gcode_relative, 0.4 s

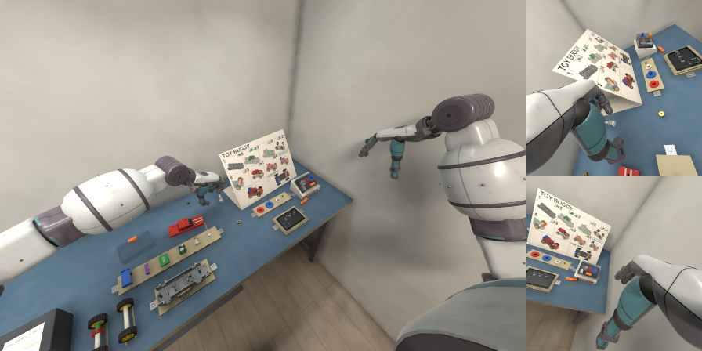R 522 -602 332, 0 0 -100, 100 0 0, 119, tips 21 -14 152, 30 130 154, 6 130 155. L 755 2 127, 1 0 -100, -62 79 -1, 32, tips 23 -19 144, 25 -90 135, 9 -54 93. Base. Camera 163 -28 709, 73 -25 -64, -33 -94 0

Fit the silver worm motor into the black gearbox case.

T2 G91 G1 X43.9 Y5.2 Z-47.6 A-0.6 B-0.6 C-21.6 S15.5
T2 M100 (thumb) 0.7 -10.9 -3.3
T2 M100 (index) 0.4 3.0 0.0
